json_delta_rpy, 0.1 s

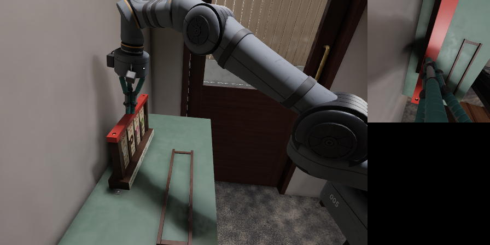R 666 -339 221, 14 -8 -99, -52 -86 0, 2. Camera 446 254 515, 5 -88 -48, -100 -8 5

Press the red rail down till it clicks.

{"arm": {"position": {"x": 0.4, "y": 0.1, "z": -4.2}, "grip": 0.00}}
